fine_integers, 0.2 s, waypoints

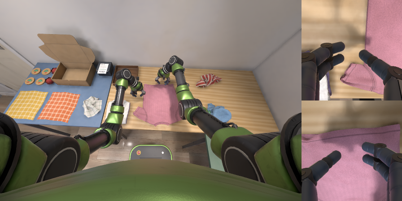R 661 -97 69, 0 0 -100, 0 -100 0, 35, tips 0 -27 145, 12 25 147, -12 25 146. L 541 98 76, 1 0 -100, -14 -99 0, 23, tips 0 21 146, 12 -20 146, -12 -20 146. Base. Head 0 63. Camera 98 0 852, 45 0 -89, 0 -100 0
66143,-9695,6932,31383,40,-36,3459,0,-2657,14517,1151,2497,14653,-1151,2526,14640,54115,9765,7630,31336,-2241,81,2345,0,2082,14564,1152,-1973,14625,-1151,-1972,14650,0,0,0,5,10989

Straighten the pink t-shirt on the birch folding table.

66150,-5283,6945,31410,48,1,3441,0,-2724,14518,1152,2534,14645,-1152,2555,14633,50503,10569,7464,31249,-3197,67,2352,0,2107,14571,1151,-1961,14630,-1152,-1972,14656,5,3,0,12,10989
